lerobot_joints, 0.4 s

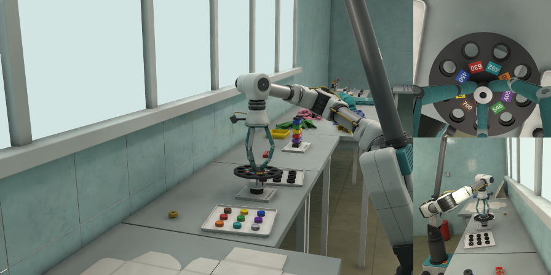R joints 129 38 -87 96 -70 102 -30, 553 -87 927, -2 5 -100, 1 -100 -5, 19, tips 0 -14 199, 14 8 199, -15 9 199. Torso joints 129. Base. Camera -80 1295 1361, 51 -84 -21, -86 -51 -2
{"j1.pos": 128.9, "j2.pos": 38.3, "j3.pos": -86.7, "j4.pos": 96.4, "j5.pos": -69.9, "j6.pos": 101.6, "j7.pos": -29.6, "grip.pos": 11, "thumb_x.pos": 0.0, "thumb_y.pos": -13.7, "thumb_z.pos": 198.5, "index_x.pos": 13.6, "index_y.pos": 8.2, "index_z.pos": 199.3, "middle_x.pos": -14.9, "middle_y.pos": 9.0, "middle_z.pos": 199.3, "t1.pos": 128.7, "forward.pos": 0.0, "left.pos": 0.0, "turn_left.pos": 0.0}

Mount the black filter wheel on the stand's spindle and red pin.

{"j1.pos": 128.9, "j2.pos": 38.3, "j3.pos": -88.4, "j4.pos": 96.8, "j5.pos": -69.9, "j6.pos": 100.5, "j7.pos": -29.8, "grip.pos": 2, "thumb_x.pos": 0.0, "thumb_y.pos": 2.0, "thumb_z.pos": 193.0, "index_x.pos": -10.3, "index_y.pos": -1.9, "index_z.pos": 189.3, "middle_x.pos": 8.8, "middle_y.pos": -3.6, "middle_z.pos": 189.3, "t1.pos": 129.0, "forward.pos": 0.0, "left.pos": -0.1, "turn_left.pos": 0.0}
